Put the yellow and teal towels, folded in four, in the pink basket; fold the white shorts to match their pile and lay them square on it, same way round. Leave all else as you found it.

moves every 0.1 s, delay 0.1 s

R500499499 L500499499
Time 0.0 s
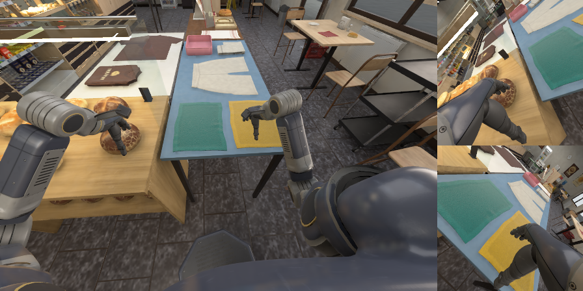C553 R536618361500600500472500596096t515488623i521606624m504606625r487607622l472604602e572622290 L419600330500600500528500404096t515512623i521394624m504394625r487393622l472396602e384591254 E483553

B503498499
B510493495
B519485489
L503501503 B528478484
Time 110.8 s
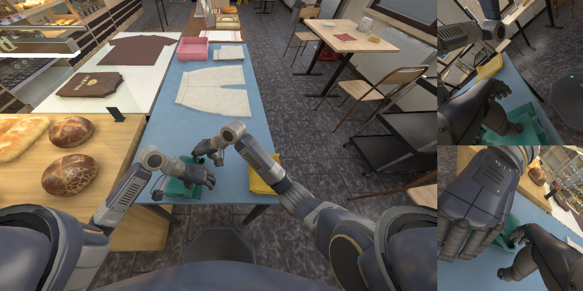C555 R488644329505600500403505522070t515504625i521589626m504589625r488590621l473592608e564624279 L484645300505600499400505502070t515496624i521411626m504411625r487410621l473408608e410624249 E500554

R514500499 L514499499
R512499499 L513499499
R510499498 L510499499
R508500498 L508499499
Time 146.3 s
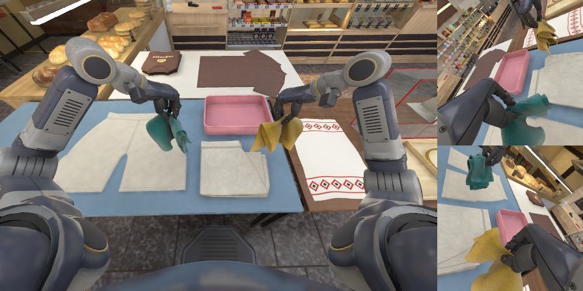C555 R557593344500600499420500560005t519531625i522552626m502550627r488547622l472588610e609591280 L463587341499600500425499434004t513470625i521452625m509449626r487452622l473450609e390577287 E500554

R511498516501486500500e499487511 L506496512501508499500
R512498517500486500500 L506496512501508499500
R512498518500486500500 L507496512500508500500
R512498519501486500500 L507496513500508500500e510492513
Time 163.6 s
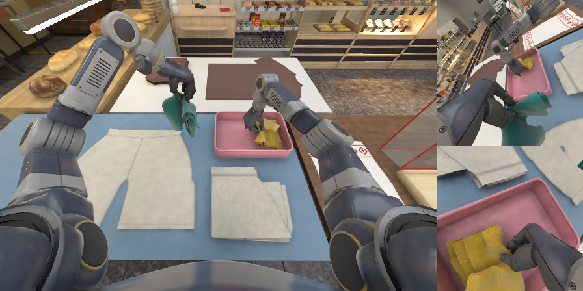C555 R551640372546588513421547461003t523532625i521552626m503548626r488547622l472588610e575582309 L472584358500600500407500463004t514470625i521452625m509449626r487452621l473450609e403571301 E500554

R502502498500503502500
R503503498501505503500
R503504498501506504500e506501497
R503504498501507504500
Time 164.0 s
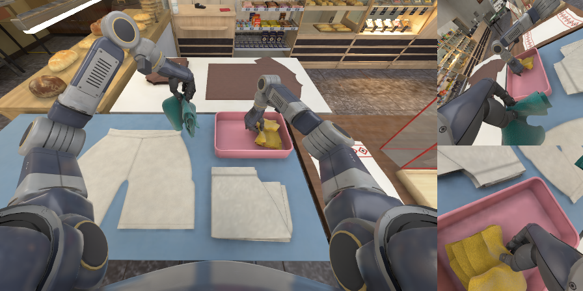C555 R551642372543589511417544466003t523532625i521552626m503548626r488547622l472588610e578583308 L472584358500600500407500463004t514470625i521452625m509449626r487452621l473450609e403571301 E500554

R504504498501507504500
R503505498501507505500
R503505498501507505500
R503504498501506504500
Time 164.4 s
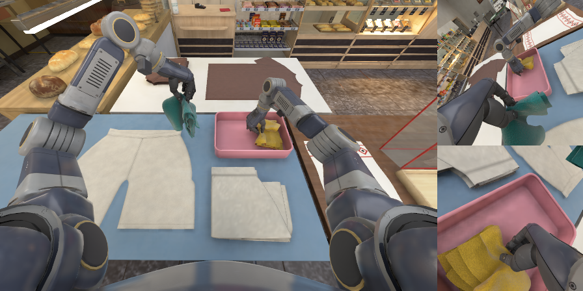C555 R552644372538592508411539476003t522532625i521552626m503548626r488547622l472588610e581586305 L472584358500600500407500463004t514470625i521452625m509449626r487452621l473450609e403571301 E500554

R503503498501505503500
R502502498501504503500
R502502498501503502500
hold
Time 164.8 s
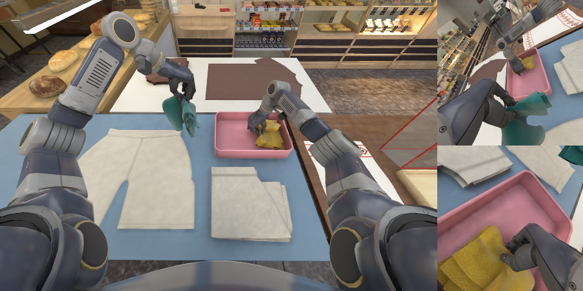C555 R553646371534594506408535483003t522533625i521553626m503549626r488547622l472588610e583588303 L472584358500600500407500463004t514470625i521452625m509449626r487452621l473450609e403571301 E500554

hold
hold
hold
R497498498499500502500
R494497497499501503500t497532486i498481492m502494495r499504500
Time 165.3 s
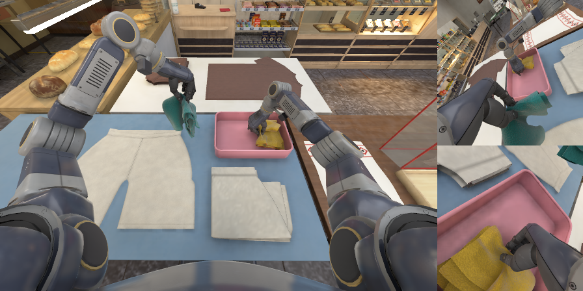C555 R553646371533594506407534483003t522533625i521553626m502549626r488547622l472588610e583588304 L472584358500600500407500463004t514470625i521452625m509449626r487452621l473450609e403571301 E500554

R493497497500501503500t495511495i500500498m501510498r498515501l501494501
R493497498500500503500t493490499i500519499m501519499r498522501l501491501
R492497498500500503500t493484500i499523499m501528501r499524500l500494500
R492497497499501502500t493480500i499521498m501522499r499518500l500499499
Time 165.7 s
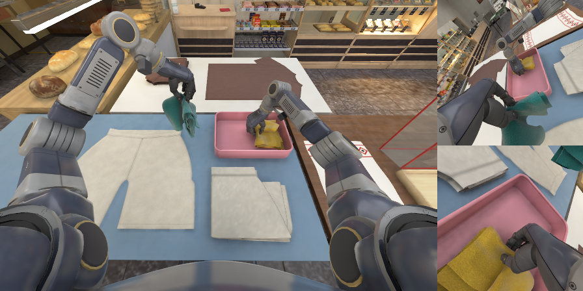C555 R550645371530595505406530484017t518530624i522563626m503563625r486564623l473579612e582588303 L472584358500600500407500463004t514470625i521452625m509449626r487452621l473450609e403571301 E500554

R493497497499501502500t497488500i499511499m501511499r501509499l500502498
R494497498500501502500t499497500i500503500m500501499r502504499
R494497498t501501500
R495496498500502501500i500499500l499504498
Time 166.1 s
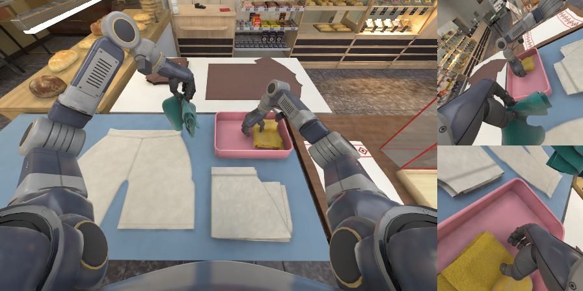C555 R547644370527596504405527485048t514515624i521578625m504578625r487577622l473578610e582589303 L472584358500600500407500463004t514470625i521452625m509449626r487452621l473450609e403571301 E500554

R496494498i500499500l500501499
R496494498500501501500
R496493499500501502500l500499500
R497493499
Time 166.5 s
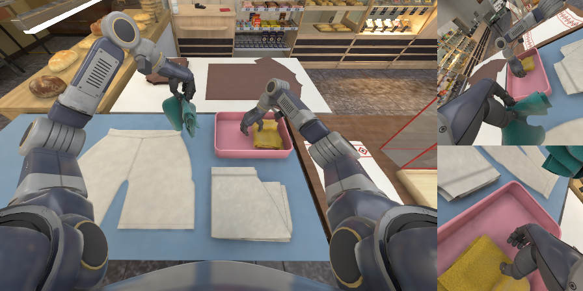C555 R544641370525597503404525487046t515517624i521577625m504577625r488577621l473580609e582589303 L472584358500600500407500463004t514470625i521452625m509449626r487452621l473450609e403571301 E500554

R497492498500501501500
R497491498
R498490498500501500500
R498490498500502500500
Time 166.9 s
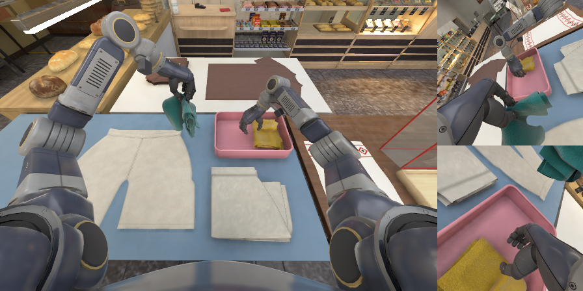C555 R543638370524597503404524488046t515517624i521577625m504577625r488577621l472580609e582588304 L472584358500600500407500463004t514470625i521452625m509449626r487452621l473450609e403571301 E500554

R499489499
R500490499500501501500
R499493499
hold
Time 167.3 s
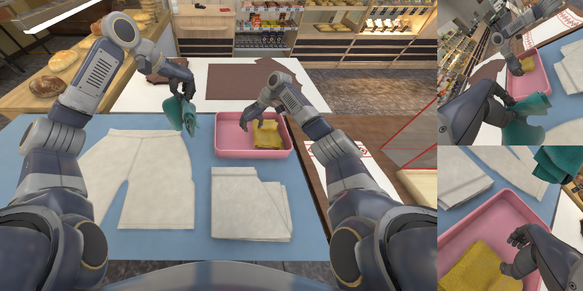C555 R543634370524597502403524491046t515517624i521577625m504577625r488577621l472580609e583587304 L472584358500600500407500463004t514470625i521452625m509449626r487452621l473450609e403571301 E500554

hold
hold
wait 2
R502498498500503500500
R504496497500507500500e507499497
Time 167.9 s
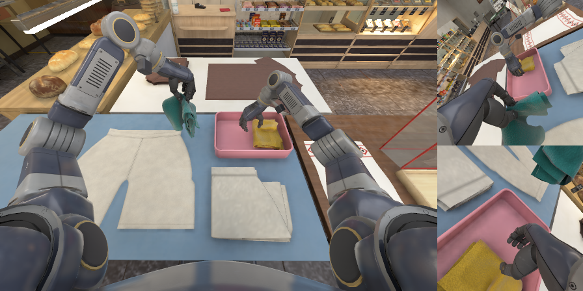C555 R543634370524597501403524492046t515517624i521577625m504577625r488577621l472580609e583587304 L472584358500600500407500463004t514470625i521452625m509449626r487452621l473450609e403571301 E500554

R506494496500511501500e511501493
R507493496501514502500e512504492
R507494495501516502500
R508494495500516502500
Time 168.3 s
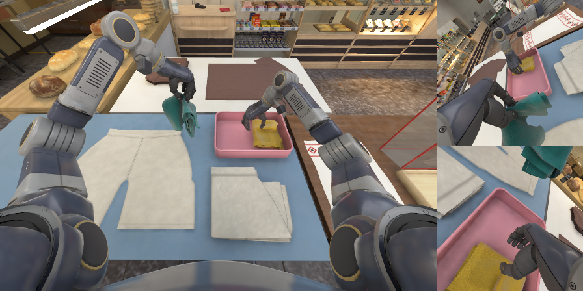C555 R545632368522598498403522509046t515517624i521577625m504577625r488577621l472580609e587588301 L472584358500600500407500463004t514470625i521452625m509449626r487452621l473450609e403571301 E500554

R508494496500515502500
R508495496501515501500
R508496496501516501500
R508497495500515502500
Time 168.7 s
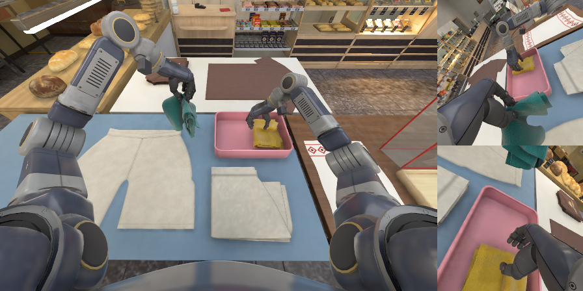C555 R549629367518598494409519536046t515517624i521577625m504577625r488577621l472580609e594592295 L472584358500600500407500463004t514470625i521452625m509449626r487452621l473450609e403571301 E500554

R509498495500515502500
R509499496501515501500
R509500495501515501500e508505489
R509500495501515501500e508505488
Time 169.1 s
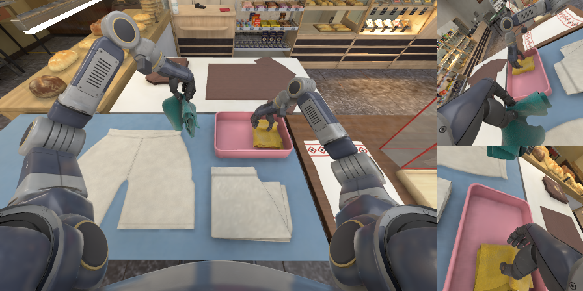C555 R553629365514599491419517556046t515517624i521577625m504577625r488577621l472580609e597595289 L472584358500600500407500463004t514470625i521452625m509449626r487452621l473450609e403571301 E500554

R509500495501516501500e507507488
R510501495501516501500
R510502495501515501500
R510502494501515501500
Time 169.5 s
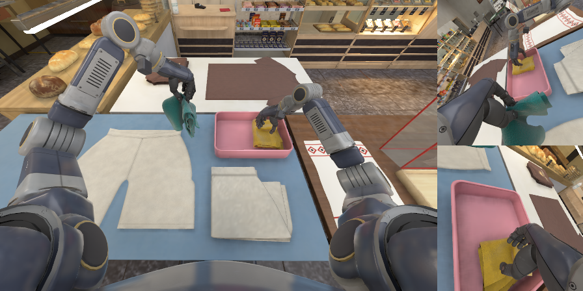C555 R557630363510599489435514574046t515517624i521577625m504577625r488577621l472580609e600599283 L471584358500600500407500463004t514470625i521452625m509449626r487452621l473450609e403571301 E500554

R510502494502515501500
R510503495502515501500
R510504495501515501500
R510505496501515500500
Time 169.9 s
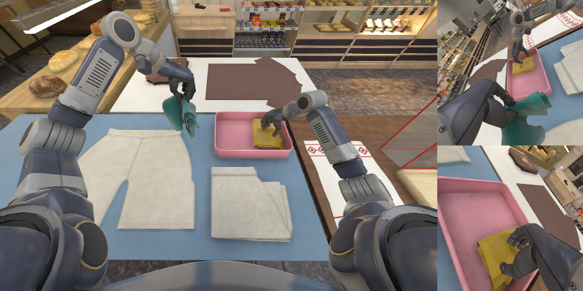C555 R561631361506599490451512587046t515517624i521577625m504577625r488577621l472580609e601603279 L471584358500600500407500463004t514470625i521452625m509449626r487452621l473450609e403571301 E500554

R509505497502516500500
R509506497502516501500
R509510498502515501500e499508490
R508513499502514500500
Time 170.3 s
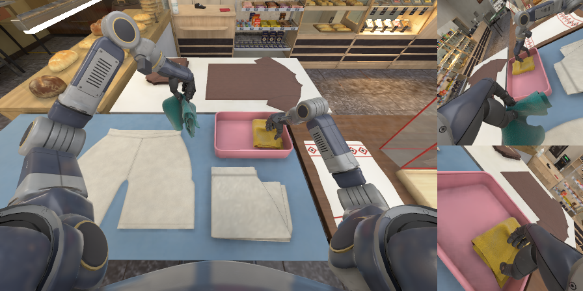C555 R565634361502600491474509596046t515517624i521577625m504577625r488577621l472580609e600607273 L472584358500600500407500463004t514470625i521452625m509449626r487452621l473450609e403571301 E500554

R507517499502513500500
R505520500502512500500
R504517500501509500500
R502511499501506500500
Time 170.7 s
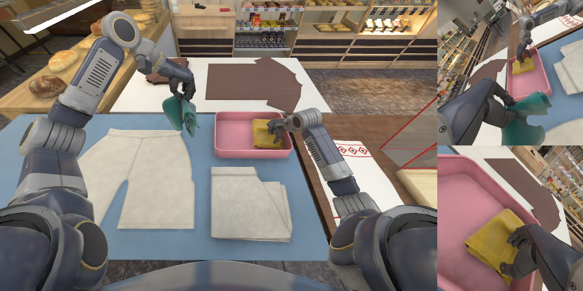C555 R568642361500600494493506600046t515517624i521577625m504577625r488577621l472580609e598612269 L471584358500600500407500463004t514470625i521452625m509449626r487452621l473450609e403571301 E500554

R501505499
hold
hold
R500500502
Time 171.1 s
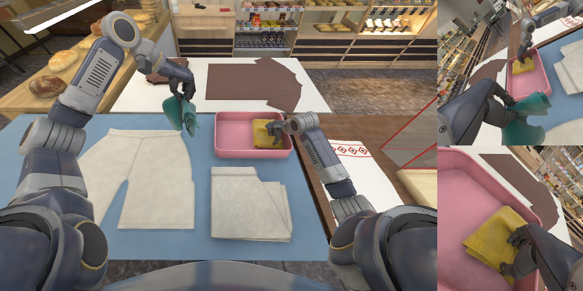C555 R568644361500600494497506600046t515517624i521577625m504577625r488577621l472580609e597614267 L471584358500600500407500463004t514470625i521452625m509449626r487452621l473450609e403571301 E500554

R501500505
R500500509
R499499511
R500499512500501500500
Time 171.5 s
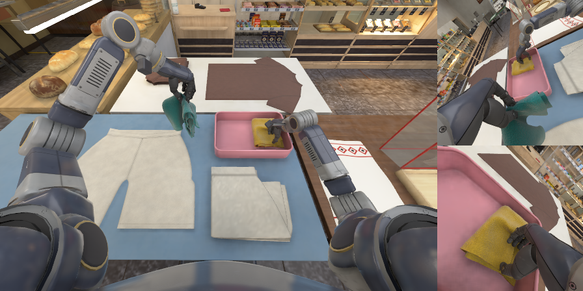C555 R569645365500600494496506600045t515517624i521577625m504577625r488577621l472580609e596612271 L471584358500600500407500463004t514470625i521452625m509449626r487452621l473450609e403571301 E500554

R500500512
R500500512501500500500
R500499512
R500499512
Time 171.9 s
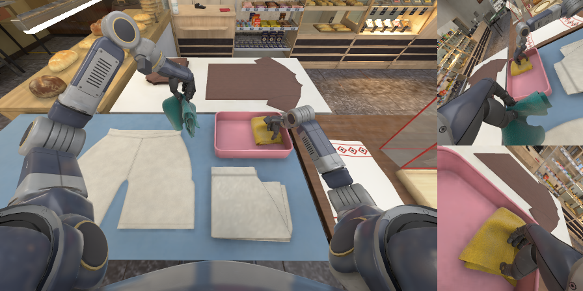C555 R569645370500600495497505600045t515517624i521577625m504577625r488577621l472580609e596611274 L472584358500600500407500463004t514470625i521452625m509449626r487452621l473450609e403571301 E500554

R499499513
R500499513e499490513
R500500512
R499499512
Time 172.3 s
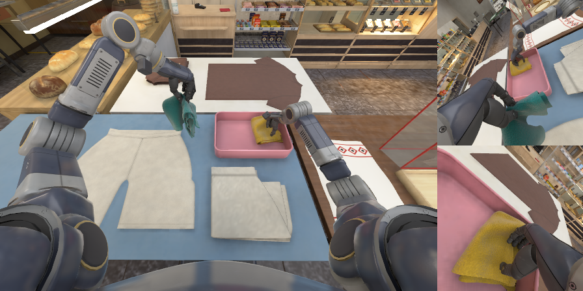C555 R569645377500600495497505600045t515516624i521576625m504577625r488577621l472580609e595607280 L472584358500600500407500463004t514470625i521452625m509449626r487452621l473450609e403571301 E500554

R499498511
R500498511
R500499510
R499499507
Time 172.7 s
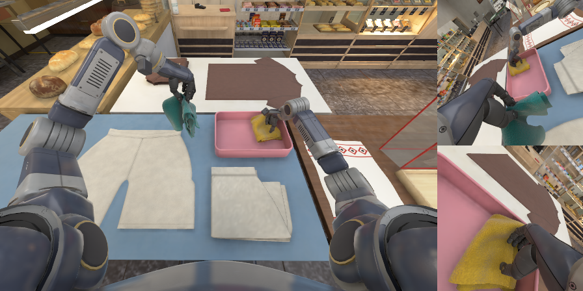C555 R568645382500600495497505600045t515516624i521576625m504576625r488577621l472580609e594604285 L471584358500600500407500463004t514470625i521452625m509449626r487452621l473450609e403571301 E500554

R500499504
R500499501
Ri500501500
hold
hold
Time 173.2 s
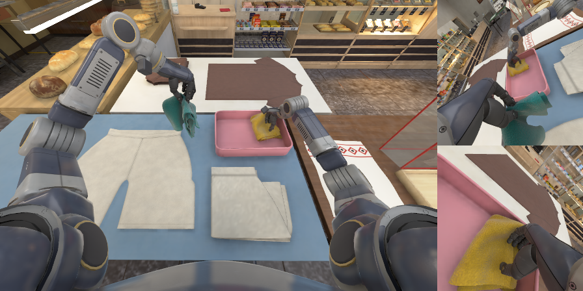C555 R568644384500600495497505600045t515516624i521577625m504576625r488577621l472580609e593604286 L471584358500600500407500463004t514470625i521452625m509449626r487452621l473450609e403571301 E500554

R498500498501500500500
R495500497502500500500m501501500
R493500495503500500500
R493501494504500500500
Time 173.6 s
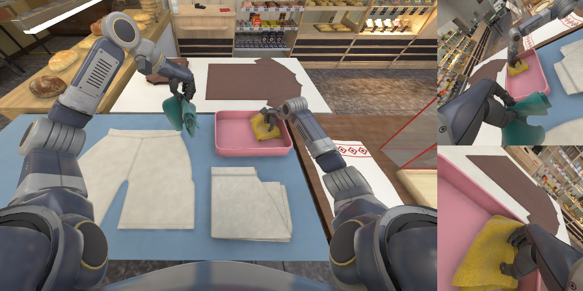C555 R567645383500600497497503600045t515516624i521577625m504577625r488577621l472580609e593605285 L471584358500600500407500463004t514470625i521452625m509449626r487452621l473450609e402571301 E500554

R494503494503500500500m500501500
R496504495502500500500
R497504497m499500500
R498504498
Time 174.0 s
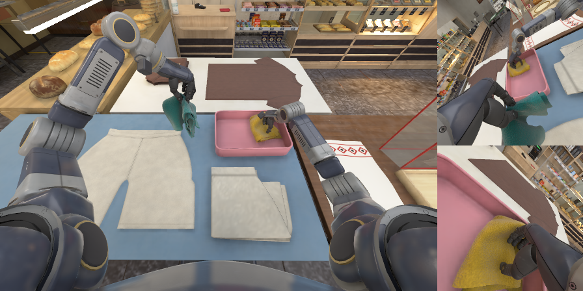C555 R565646381500600502497499600046t515517624i521577625m504578625r488577621l472580609e593608282 L471584358500600500407500463004t514470625i521452625m509449626r487452621l473450609e403571301 E500554

R499503498500500500500i500499500
hold
hold
Rm500499500
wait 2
R499502496
R499502494t501500501
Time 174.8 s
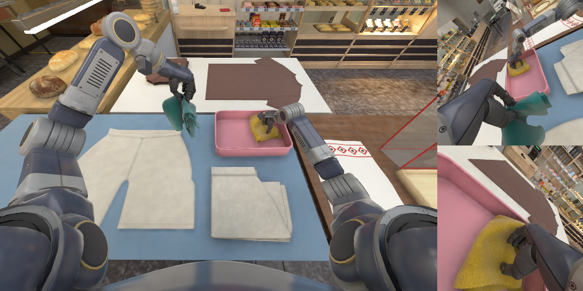C555 R565646381500600502497498600045t515517624i521577625m504577625r488577621l472580609e593609281 L472584358500600500407500463004t514470625i521452625m509449626r487452621l473450609e403571301 E500554

R500502491m500499500
R500502489
R500503489t501498500
R500503489e503503493
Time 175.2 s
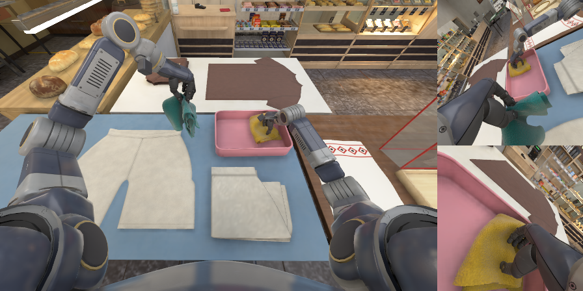C555 R565646379500600502497498600044t515518625i521577625m504577625r488577621l472580609e593610279 L472584358500600500407500463004t514470625i521452625m509449626r487452621l473450609e403571301 E500554

R500503488499500501500e504503493
R500503488t500497500
R500503490
R500503491t500497500
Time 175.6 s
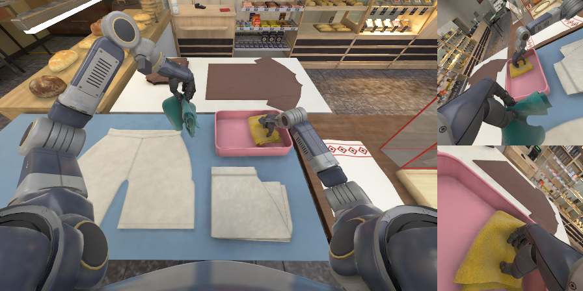C555 R564646374499600502497498600044t516518624i521577625m504577625r488577621l472580609e594612275 L472584358500600500407500463004t514470625i521452625m509449626r487452621l473450609e403571301 E500554

R500503492
R500503494
Rt499497500
hold
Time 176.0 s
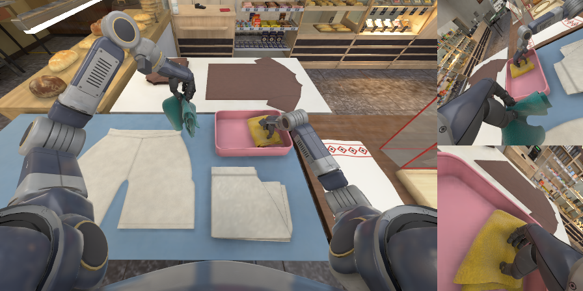C555 R564646372500600502497498600045t516517624i521577625m504577625r488577621l472580609e594613274 L472584358500600500407500463004t514470625i521452625m509449626r487452621l473450609e403571301 E500554

hold
R501503496500501500500
R501503494500502500500
R502503493499503500500
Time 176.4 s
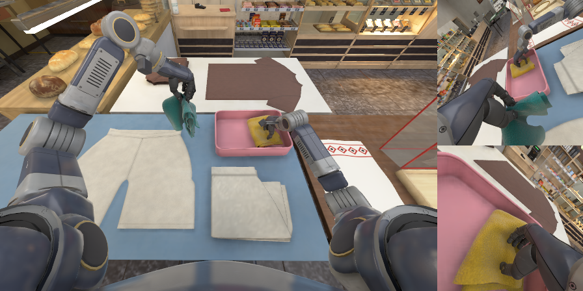C555 R564646372499600503498497600045t515517624i521577625m504577625r488577621l472580609e594613273 L472584358500600500407500463004t514470625i521452625m509449626r487452621l473450609e403571301 E500554

R502503492499504500500m501499500
R502503491499505500500t500497501
R502503490499505500500
R502503490499505500500m500499500
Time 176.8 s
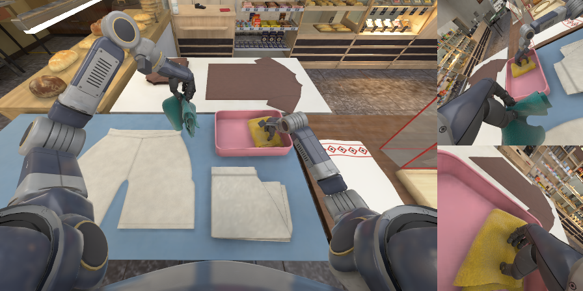C555 R565646368499600502505498600045t515517625i521577625m505577625r488577621l472580609e593615270 L472584358500600500407500463004t514470625i521452625m509449626r487452621l473450609e403571301 E500554

R502503491499505500500t500497500
R501504492499505499500i500500501
R501504493499504499500m499499500
R501503494499503500500
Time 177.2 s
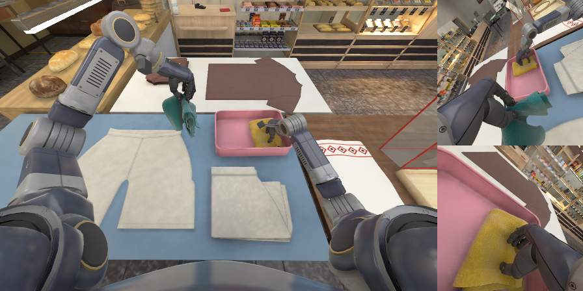C555 R565646366500600502512498599045t515517624i521577626m505577625r488577621l472580609e593617269 L472584358500600500407500463004t514470625i521452625m509449626r487452621l473450609e403571301 E500554

R501504495
R501504496499501500500
Ri500500499
hold
hold
